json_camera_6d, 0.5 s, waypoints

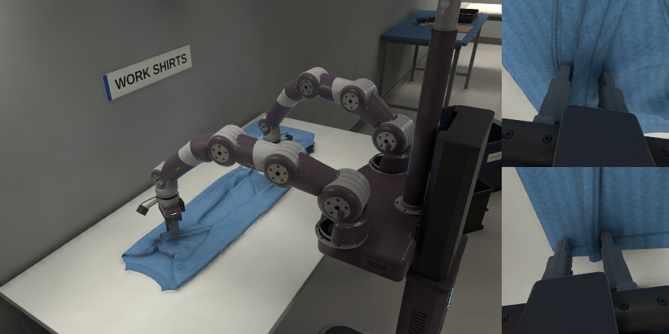R 121 38 1666, 24 90 36, -79 -4 61, 36. L -255 213 1374, 2 85 52, 45 46 -77, 36. Base. Camera 904, -4 -86 -50
{"right": {"position": [0.121, 0.038, 1.666], "rotation": [-0.561, 0.431, -0.706, -0.793, -0.037, 0.608], "gripper": 0.036}, "left": {"position": [-0.255, 0.213, 1.374], "rotation": [0.893, -0.247, 0.375, 0.449, 0.456, -0.768], "gripper": 0.036}, "base": [0.000, 0.000, 0.000]}

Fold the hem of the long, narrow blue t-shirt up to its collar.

{"right": {"position": [0.087, 0.026, 1.686], "rotation": [-0.559, 0.428, -0.711, -0.827, -0.215, 0.520], "gripper": 0.036}, "left": {"position": [-0.294, 0.211, 1.383], "rotation": [0.887, -0.166, 0.432, 0.437, 0.607, -0.664], "gripper": 0.036}, "base": [0.000, 0.000, 0.000]}
